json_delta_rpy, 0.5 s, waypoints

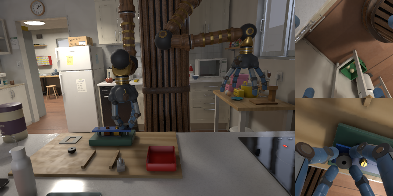R 538 -224 947, 0 0 -100, -52 -86 0, 35, tips 0 -27 179, 27 0 179, 0 27 179, -28 0 178. L 338 382 1044, 0 0 -100, 0 -100 0, 195, tips 0 110 179, 110 0 179, 0 -110 179, -110 0 179. Camera 1289 -91 1231, -97 -4 -22, -3 100 -5

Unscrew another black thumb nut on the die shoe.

{"right": {"position": {"x": 0.1, "y": -0.4, "z": -1.9}, "rotation": {"roll": -0.2, "pitch": -0.1, "yaw": -17.4}, "grip": 0.06, "thumb": {"thumb_x": 0.0, "thumb_y": 8.4, "thumb_z": -2.6}, "index": {"index_x": -11.5, "index_y": 1.0, "index_z": -4.6}, "middle": {"middle_x": 0.1, "middle_y": -10.0, "middle_z": -3.7}, "ring": {"ring_x": 9.4, "ring_y": 0.1, "ring_z": -3.8}}, "left": {"position": {"x": -0.1, "y": -0.1, "z": 0.1}, "rotation": {"roll": 0.0, "pitch": -0.1, "yaw": 0.0}}}
